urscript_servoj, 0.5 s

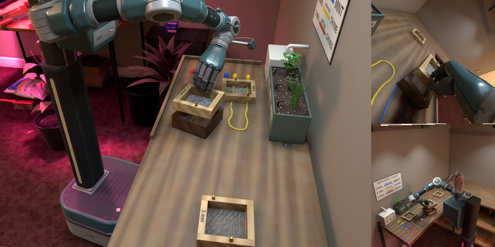R joints 105 -10 -125 73 105 -115 149, 493 10 114, -20 -32 -93, 15 -94 29, 10, tips 16 43 124, 22 69 128, 3 67 127, -12 73 122, -27 75 110. Torso joints 639. Base. Camera 765 -879 668, -29 74 -60, 93 37 0
servoj([1.8379, -0.1702, -2.1811, 1.2671, 1.8325, -2.0076, 2.6015])
rq_move(228)
set_thumb([0.016, 0.043, 0.124])
set_index([0.022, 0.069, 0.128])
set_middle([0.003, 0.067, 0.127])
set_ring([-0.012, 0.073, 0.122])
set_little([-0.027, 0.075, 0.110])
set_torso([0.639])
set_base([0.000, 0.000, 0.0000])

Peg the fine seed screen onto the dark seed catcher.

servoj([1.8134, -0.2492, -2.2635, 1.1082, 1.9596, -2.0008, 2.6162])
rq_move(255)
set_thumb([0.017, 0.066, 0.114])
set_index([0.021, 0.058, 0.126])
set_middle([0.004, 0.054, 0.122])
